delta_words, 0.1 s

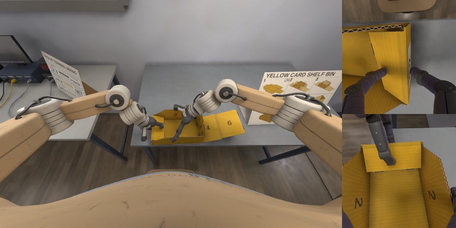R 10 545 294, -57 82 5, 8 0 100, 126, tips 0 -100 127, 0 94 134. L -87 578 282, 22 95 21, -97 23 0, 42, tips 0 28 146, 0 -30 147. Base. Head 0 57. Camera 1435, 0 84 54, 100 0 0

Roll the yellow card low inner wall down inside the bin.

R right 0 tipaway 0t500501501i500498501 L left 2 down 15 tipnear 1 ccw 2 tipleft 9 close 6t500495500i500501499 B500500500
